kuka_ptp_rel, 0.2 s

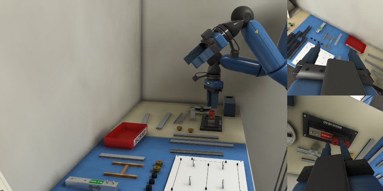R joints -22 9 93 0 -103 167, 462 -61 102, 0 0 -100, -57 82 0, 33. L joints 26 2 140 0 -93 0, 479 409 362, 68 33 -66, 43 -90 0, 94. Torso joints 830. Base. Camera 268 1574 497, 31 -93 -21, -95 -31 0

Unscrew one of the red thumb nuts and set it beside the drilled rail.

R: PTP_REL {A1 0.01, A2 -0.30, A3 -2.00, A4 0.00, A5 2.30, A6 -0.02}
